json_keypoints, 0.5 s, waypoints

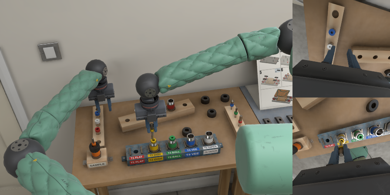R 699 70 153, 0 -1 -100, -21 -98 0, 15. L 962 207 91, -1 -1 -100, -20 -98 1, 38. Base. Camera -167 324 1041, 75 -21 -63, -32 -95 -7
{"right": {"points": [699.1, 71.0, 273.3, 703.0, 87.5, 153.2, 695.8, 53.1, 153.4]}, "left": {"points": [962.9, 208.3, 211.0, 955.8, 178.6, 91.4, 967.4, 235.8, 90.7]}, "base": [0.0, 0.0, 0.000]}

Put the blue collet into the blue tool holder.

{"right": {"points": [699.0, 70.9, 273.8, 701.4, 79.9, 153.8, 697.3, 60.3, 153.9]}, "left": {"points": [1007.2, 241.5, 185.3, 1000.9, 212.1, 65.6, 1012.6, 269.3, 65.1]}}
